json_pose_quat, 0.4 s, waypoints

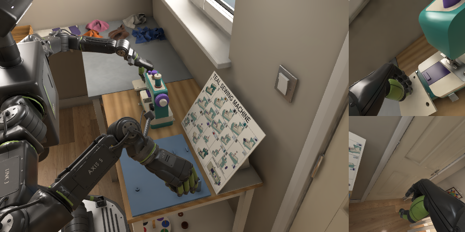R 410 -435 291, 14 -10 -98, 81 -56 17, 23, tips 15 20 124, 15 73 125, 7 44 74, -10 40 66, -22 39 59. L 500 411 82, -1 0 -100, -100 0 1, 2, tips 15 -36 124, 21 -55 126, 4 -52 125, -12 -53 122, -28 -54 109. Base. Camera 259 -878 930, 22 73 -64, 95 -30 -1
{"right": {"position": [0.410, -0.435, 0.291], "rotation": [0.076, 0.883, 0.461, 0.041], "gripper": 0.023, "thumb": [0.015, 0.020, 0.124], "index": [0.015, 0.073, 0.125], "middle": [0.007, 0.044, 0.074], "ring": [-0.010, 0.040, 0.066], "little": [-0.022, 0.039, 0.059]}, "left": {"position": [0.500, 0.411, 0.082], "rotation": [0.005, 0.707, -0.707, -0.003], "gripper": 0.002, "thumb": [0.015, -0.036, 0.124], "index": [0.021, -0.055, 0.126], "middle": [0.004, -0.052, 0.125], "ring": [-0.012, -0.053, 0.122], "little": [-0.028, -0.054, 0.109]}, "base": [0.000, 0.000, 0.000]}

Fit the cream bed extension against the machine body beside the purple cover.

{"right": {"rotation": [0.077, 0.883, 0.461, 0.042], "little": [-0.021, 0.040, 0.059]}, "left": {"position": [0.491, 0.415, 0.086], "rotation": [0.022, 0.712, -0.702, 0.014], "gripper": 0.092, "thumb": [0.015, 0.010, 0.124], "index": [0.021, -0.107, 0.124], "middle": [0.004, -0.106, 0.125], "ring": [-0.013, -0.109, 0.121], "little": [-0.028, -0.099, 0.104]}}
